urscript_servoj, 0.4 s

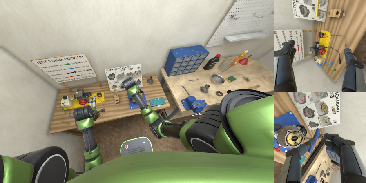R joints -25 11 104 -9 -106 42, 600 -81 1140, 74 -27 -61, 58 -21 79, 22, tips 0 -20 146, 12 19 147, -12 19 147. L joints 4 -18 136 0 -108 0, 446 248 1147, 76 5 -64, -64 -5 -76, 126, tips 0 75 145, 12 -74 147, -12 -74 147. Torso joints 842. Base. Head -12 58. Camera 100 -13 1834, 52 -11 -85, -21 -98 0
servoj([-0.4399, 0.1927, 1.8115, -0.1569, -1.8498, 0.7393]) # right
rq_move(211) # right
set_thumb([0.000, -0.020, 0.146]) # right
set_index([0.012, 0.019, 0.147]) # right
set_middle([-0.012, 0.019, 0.147]) # right
servoj([0.0755, -0.3115, 2.3784, 0.0027, -1.8927, -0.0061]) # left
rq_move(0) # left
set_thumb([0.000, 0.075, 0.145]) # left
set_index([0.012, -0.074, 0.147]) # left
set_middle([-0.012, -0.074, 0.147]) # left
set_torso([0.842])
set_base([0.000, 0.000, 0.0000])
set_head([-0.2080, 1.0136])

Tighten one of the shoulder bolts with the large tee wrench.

servoj([-0.0973, 0.1123, 1.9081, 0.1263, -1.8250, -0.5323]) # right
set_index([0.012, 0.018, 0.147]) # right
servoj([0.0747, -0.3072, 2.3735, 0.0018, -1.8934, -0.0050]) # left
